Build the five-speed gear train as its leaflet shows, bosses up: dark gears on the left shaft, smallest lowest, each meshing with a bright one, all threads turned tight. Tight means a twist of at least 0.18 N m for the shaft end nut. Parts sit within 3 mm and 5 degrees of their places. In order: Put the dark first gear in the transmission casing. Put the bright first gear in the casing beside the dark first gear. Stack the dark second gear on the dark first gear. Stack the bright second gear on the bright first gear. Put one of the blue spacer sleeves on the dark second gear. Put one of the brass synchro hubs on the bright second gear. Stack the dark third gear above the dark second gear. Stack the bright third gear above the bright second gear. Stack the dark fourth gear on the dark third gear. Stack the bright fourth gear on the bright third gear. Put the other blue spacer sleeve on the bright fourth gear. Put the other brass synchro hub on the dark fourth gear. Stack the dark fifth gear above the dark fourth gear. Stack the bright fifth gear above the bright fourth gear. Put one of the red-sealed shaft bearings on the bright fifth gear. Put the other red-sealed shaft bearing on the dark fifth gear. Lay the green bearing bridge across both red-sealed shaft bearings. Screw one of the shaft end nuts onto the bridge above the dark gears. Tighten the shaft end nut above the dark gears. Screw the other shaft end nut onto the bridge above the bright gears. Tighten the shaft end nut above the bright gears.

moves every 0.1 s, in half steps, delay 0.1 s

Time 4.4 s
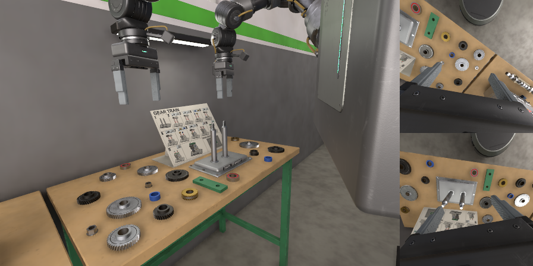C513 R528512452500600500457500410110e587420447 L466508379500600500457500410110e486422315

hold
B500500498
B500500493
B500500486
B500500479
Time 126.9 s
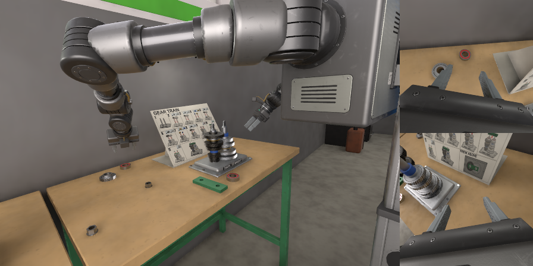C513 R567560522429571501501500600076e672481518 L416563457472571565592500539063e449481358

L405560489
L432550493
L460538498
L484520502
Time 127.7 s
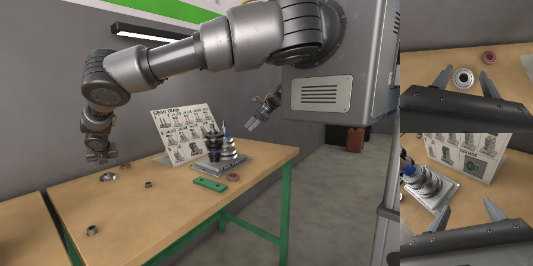C513 R567560522429571501501500600076e672481518 L397575455472571565592500539063e452493367

hold
L501514501
L501526501500500500489
L500542500
L499548499
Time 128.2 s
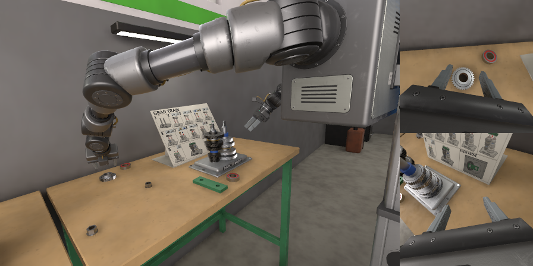C513 R567560522429571501501500600076e672481518 L398578455472571565592500539060e452495368

L500544500
L501532501
L500516500
hold
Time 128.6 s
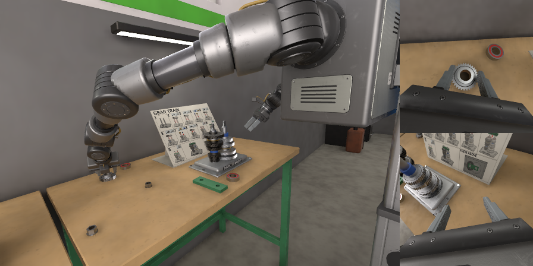C513 R567560522429571501501500600076e672481518 L397586455472571565592500539052e454502371

hold
hold
L500500500500500500460
L500500500500500500460
L500500500500500500460
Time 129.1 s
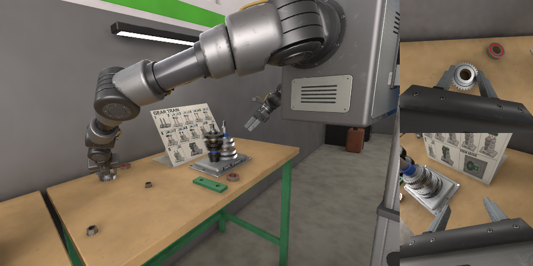C513 R567560522429571501501500600076e672481518 L398586455472571565592500539049e454502371

L500500500500500500460
L500500500500500500490
L500500500500500500490
L500490500500500500490
L500470500
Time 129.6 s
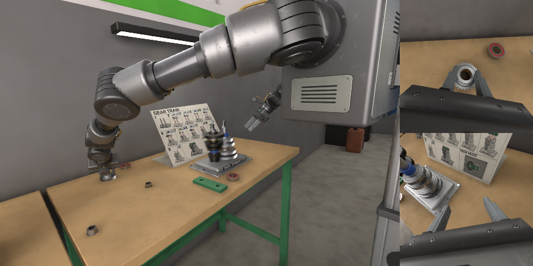C513 R567560522429571501501500600076e672481518 L398586455472571565592500539037e454502371

L499438501
L500410500
L513394501
L531394505e482422461
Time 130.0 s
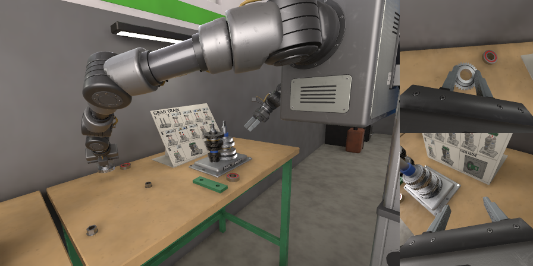C513 R567560522429571501501500600076e672481518 L397574455472571565592500540037e452495368

L560404513e488424461
L588418518
L611430523500504500500
L621438527
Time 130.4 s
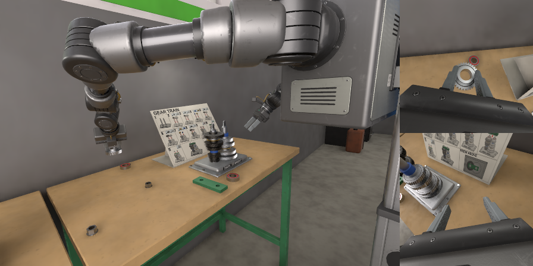C513 R567560522429571501501500600076e672482518 L410557457472571565592500540037e449481360

L625446529501506499500
L626452527501506499500e502470507
L629458527500508500500e503470523
L631462529500508500500e506468531
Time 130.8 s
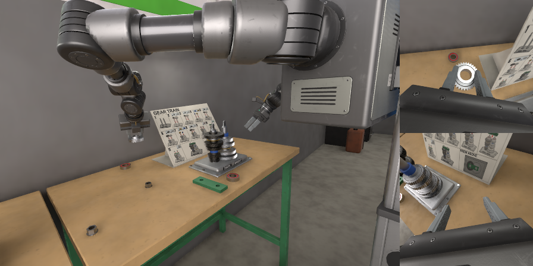C513 R567560522429571501501500600076e672482518 L434547463474571566593500536037e449474358

L632464530500508500500e509468545
L631466529500508500500e512468556
L631466529500508500500
L631468529501508499500
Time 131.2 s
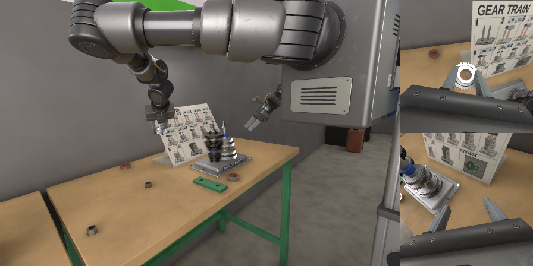C513 R567560522429571501501500600076e672482518 L459540468477571567595501531037e451468366

L631472529500506497500
L631474529499506499500e540460597
L632476530500506500500e551454605
L632478530500508500500e564456612
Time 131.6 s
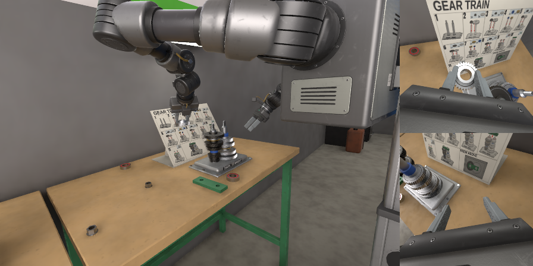C513 R567560522429571501501500600076e672482518 L485535474481571568596500527037e456461382

L632480530500506500500e576456612
L631484529500506500500e588460613
L628490529500506500500e598464608
L621494527
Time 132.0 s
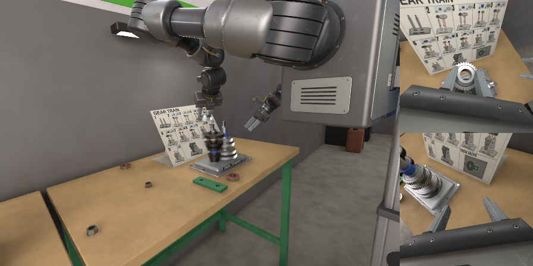C513 R567560522429571501501500600076e672482518 L510531480484571569597500523037e470453404

L601500522500504500500
L574504516
L541506509
L517504503
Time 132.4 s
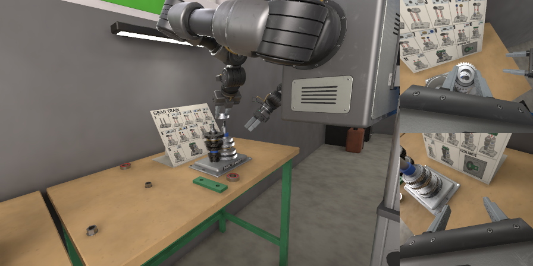C513 R567560522429571501501500600076e672482518 L529532484485571569598500521037e487449420

hold
hold
hold
L501516499
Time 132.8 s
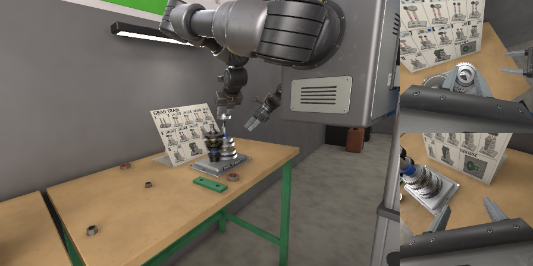C513 R567560522429571501501500600076e672482518 L530532484485571569598500521037e490450422

L501536499
L501554499
L500560500
L500558500e499550513
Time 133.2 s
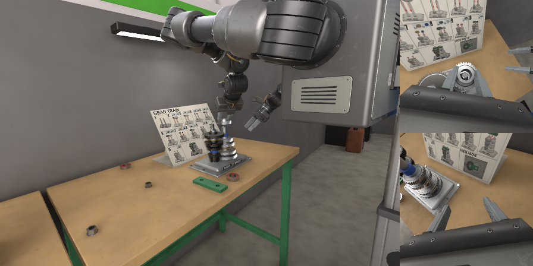C513 R567560522429571501501500600076e672482518 L530540484485571569598500521037e489455424

L500550497e503538511
L501536499e502528507
L501522499e499522504
L500510500e499510501
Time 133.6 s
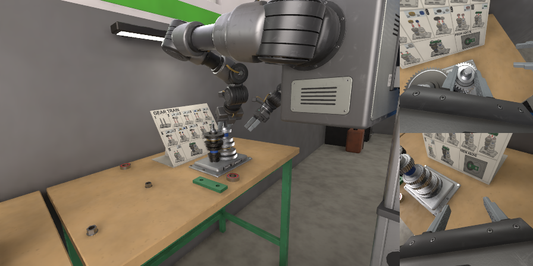C513 R567560522429571501501500600076e672482518 L530549484485571569598500521037e489463426

Le500504500
hold
hold
L500502500500500500515
hold
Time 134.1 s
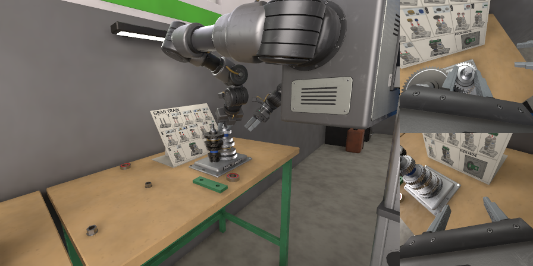C513 R567560522429571501501500600076e672482518 L530550484485571569598500521037e489464426

hold
hold
R499500496 L499498499
R493504482 L498482490
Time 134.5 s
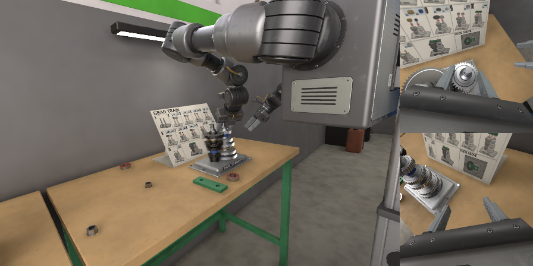C513 R567560522429571501501500600076e672482518 L530550484485570569598500521052e489464426

R485508461e485500505 L493460479
R479514430 L470438468
R473516404500502500500 L440426462500500500524
R465518383 L404436461
